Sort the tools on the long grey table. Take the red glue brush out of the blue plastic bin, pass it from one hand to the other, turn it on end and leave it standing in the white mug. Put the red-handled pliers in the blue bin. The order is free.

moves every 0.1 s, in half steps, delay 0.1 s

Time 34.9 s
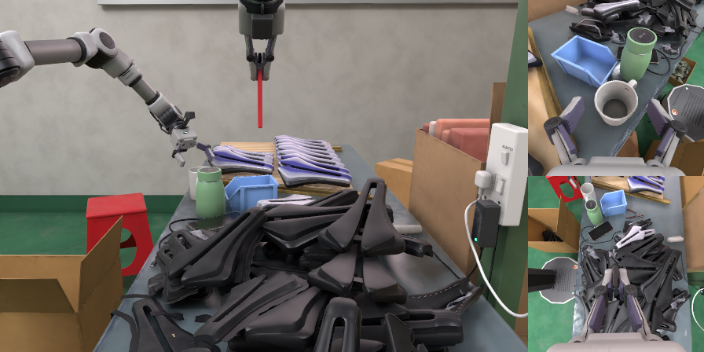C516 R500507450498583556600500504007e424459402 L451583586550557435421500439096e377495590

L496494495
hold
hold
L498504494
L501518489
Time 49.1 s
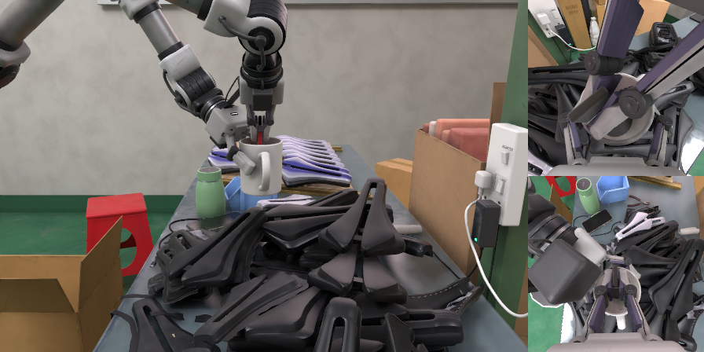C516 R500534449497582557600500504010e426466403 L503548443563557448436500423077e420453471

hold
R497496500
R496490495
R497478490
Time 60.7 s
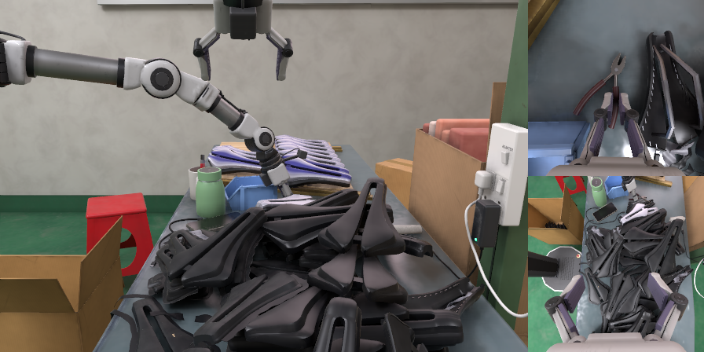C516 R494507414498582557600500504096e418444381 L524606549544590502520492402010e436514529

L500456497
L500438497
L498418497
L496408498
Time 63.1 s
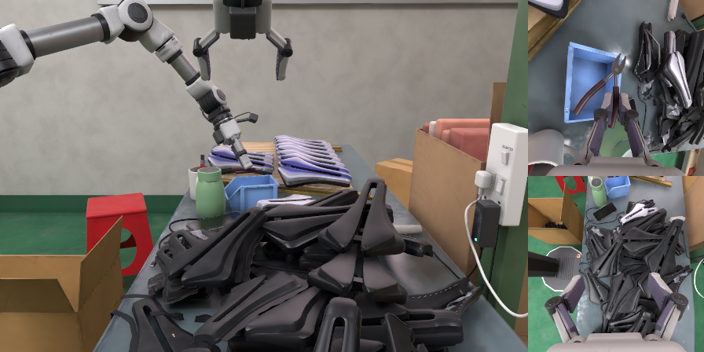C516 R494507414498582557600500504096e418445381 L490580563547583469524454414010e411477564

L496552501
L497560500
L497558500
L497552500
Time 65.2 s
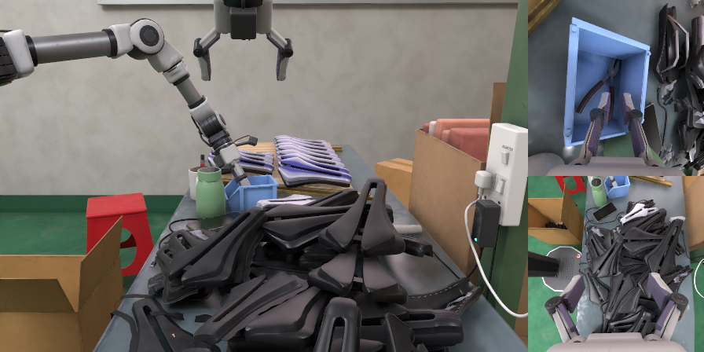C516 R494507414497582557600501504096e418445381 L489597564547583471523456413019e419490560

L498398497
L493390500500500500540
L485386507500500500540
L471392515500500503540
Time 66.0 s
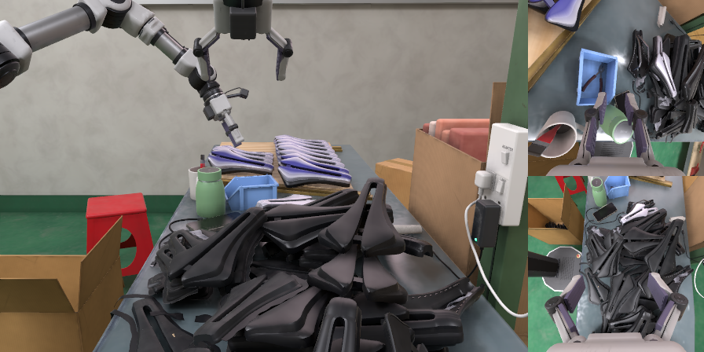C516 R494507414497582557600501504096e418445381 L482560568548583470523456413041e395467574

L486480505501500502540
L493494498500500503526
L496498498500500500500
L496498498
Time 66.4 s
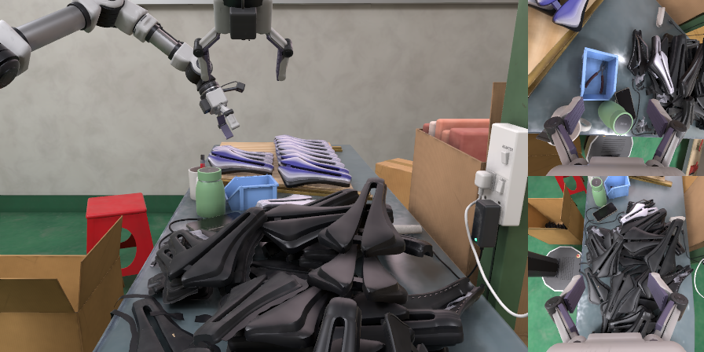C516 R494507413497582557600501504096e418445381 L480557569547583471523456413096e390466577

hold
hold
hold
hold
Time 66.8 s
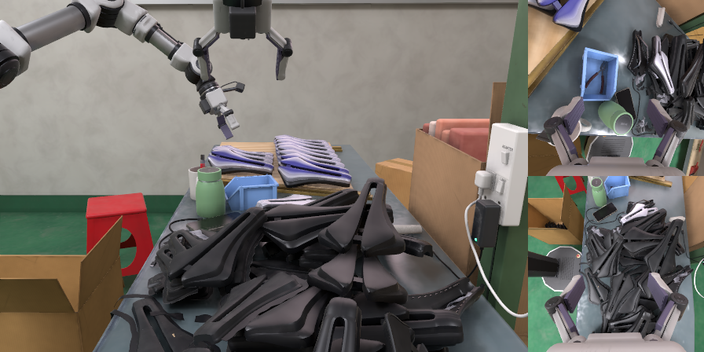C516 R494507414498582557600500504096e418445381 L480557570547583471523456413096e389467577

L496496498
hold
hold
hold
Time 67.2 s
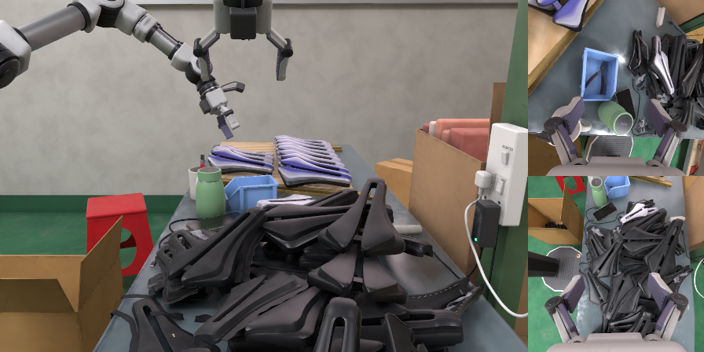C516 R494507414498582557600500504096e418445381 L480557570547583471523456413096e389466577

hold
hold
hold
hold
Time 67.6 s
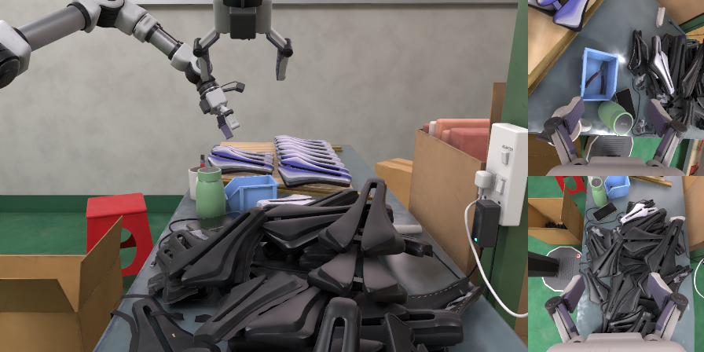C516 R494507414498582557600500504096e418445381 L480557570547583471523456413096e389466577

done
